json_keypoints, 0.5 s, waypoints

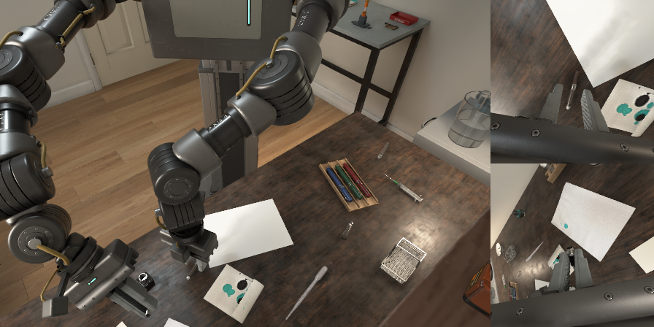R 713 -62 136, 19 65 -73, 41 -73 -54, 9. L 565 -18 22, 0 0 -100, 36 93 0, 30. Base. Camera 924 124 707, -70 -5 -71, -7 100 0
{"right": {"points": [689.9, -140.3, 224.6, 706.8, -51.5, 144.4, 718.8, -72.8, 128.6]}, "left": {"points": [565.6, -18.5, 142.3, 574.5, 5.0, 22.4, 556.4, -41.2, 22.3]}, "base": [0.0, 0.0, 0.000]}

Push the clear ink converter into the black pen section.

{"right": {"points": [689.7, -140.1, 224.8, 708.5, -54.7, 142.1, 716.8, -69.3, 131.2]}, "left": {"points": [565.0, -18.2, 130.1, 574.1, 5.1, 10.1, 555.9, -41.1, 10.0]}}
